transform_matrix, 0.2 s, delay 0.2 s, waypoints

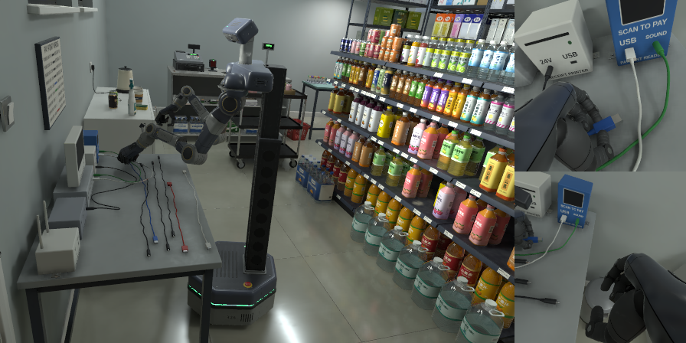R 444 -273 157, 0 34 -94, 100 0 0, 13, tips 17 27 106, 17 67 107, 7 44 74, -10 40 66, -21 39 60. L 595 -35 17, 18 -31 -93, -87 -50 0, 3, tips 19 -33 107, 18 -58 108, 6 -43 68, -10 -40 60, -21 -40 54. Base. Camera 106 1787 752, -10 -92 -37, -99 6 10
right matrix: 0.001 1.000 -0.002 0.444 0.940 0.000 0.340 -0.273 0.340 -0.002 -0.940 0.157; gripper: 0.013; thumb: 0.017 0.027 0.106; index: 0.017 0.067 0.107; middle: 0.007 0.044 0.074; ring: -0.010 0.040 0.066; little: -0.021 0.039 0.060
left matrix: 0.465 -0.868 0.176 0.595 -0.810 -0.497 -0.311 -0.035 0.357 0.002 -0.934 0.017; gripper: 0.003; thumb: 0.019 -0.033 0.107; index: 0.018 -0.058 0.108; middle: 0.006 -0.043 0.068; ring: -0.010 -0.040 0.060; little: -0.021 -0.040 0.054
base: 0.000 0.000 0.000

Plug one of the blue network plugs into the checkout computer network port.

right matrix: 0.002 1.000 -0.005 0.443 0.939 0.000 0.345 -0.273 0.345 -0.005 -0.939 0.157; gripper: 0.014; middle: 0.007 0.044 0.073; ring: -0.010 0.041 0.065; little: -0.021 0.040 0.060
left matrix: 0.464 -0.868 0.175 0.595 -0.811 -0.496 -0.311 -0.035 0.356 0.002 -0.934 0.041; gripper: 0.000; thumb: 0.019 -0.043 0.101; index: 0.021 -0.047 0.102; middle: 0.006 -0.043 0.065; ring: -0.010 -0.041 0.057; little: -0.021 -0.041 0.052
